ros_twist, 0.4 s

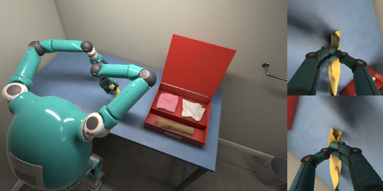R 398 -145 125, 24 -24 -94, -67 66 -34, 0, tips 0 -9 144, 12 -4 144, -12 -1 146. L 550 5 126, 25 -24 -94, 66 -67 35, 0, tips 0 7 145, 12 -4 147, -12 -3 147. Base. Camera -245 -520 1053, 59 15 -79, 34 -94 7

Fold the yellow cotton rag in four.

right_twist: {linear: {x: -0.046, y: 0.047, z: -0.049}, angular: {x: -0.05, y: -0.04, z: 0.01}}
right_gripper: {position: 0.000}
right_thumb: {thumb_x: 0.000, thumb_y: 0.000, thumb_z: 0.000}
right_index: {index_x: 0.000, index_y: 0.000, index_z: 0.000}
right_middle: {middle_x: 0.000, middle_y: 0.000, middle_z: 0.000}
left_twist: {linear: {x: -0.045, y: 0.047, z: -0.050}, angular: {x: -0.05, y: -0.03, z: 0.00}}
left_gripper: {position: 0.000}
left_thumb: {thumb_x: 0.000, thumb_y: 0.000, thumb_z: 0.000}
left_index: {index_x: 0.000, index_y: 0.000, index_z: 0.000}
left_middle: {middle_x: 0.000, middle_y: 0.000, middle_z: 0.000}
cmd_vel: {linear: {x: 0.000, y: 0.000}, angular: {z: 0.000}}
